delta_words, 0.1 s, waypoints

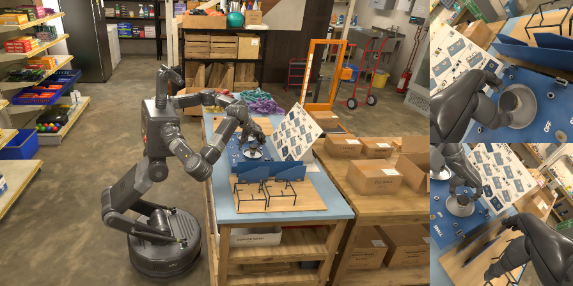R 200 720 1288, 0 100 0, 87 0 49, 96, tips 15 -12 123, 21 106 124, 4 106 125, -13 107 122, -28 104 102. L 248 830 1490, 0 100 0, -91 0 42, 53, tips 15 -13 124, 24 -81 125, 6 -81 125, -10 -40 66, -22 -39 59. Base. Camera 962, 2 49 87, 100 -3 0

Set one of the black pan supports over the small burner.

R left 1 up 1 away 1 tipaway 0 L left 38 up 21 away 48 ccw 1 open 1t500501500i500501500m500501500r500500500l500500499 B500500500
